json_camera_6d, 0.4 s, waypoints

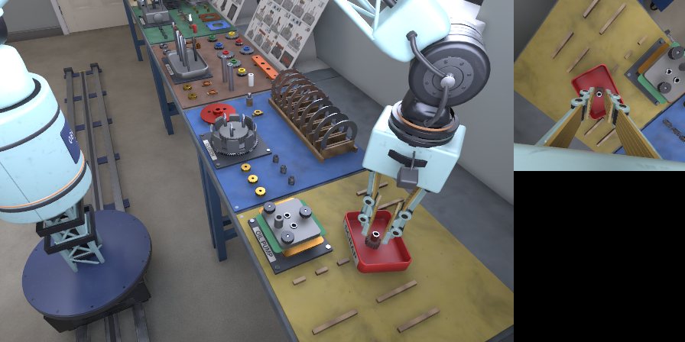R 240 110 641, 1 73 69, -86 -35 38, 26. Camera 584, 0 -72 -69
{"arm": {"position": [0.240, 0.110, 0.641], "rotation": [-0.518, 0.590, -0.619, -0.855, -0.353, 0.380], "gripper": 0.026}}

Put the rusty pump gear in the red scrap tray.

{"arm": {"position": [0.239, 0.044, 0.578], "rotation": [-0.511, 0.594, -0.621, -0.860, -0.354, 0.368], "gripper": 0.068}}
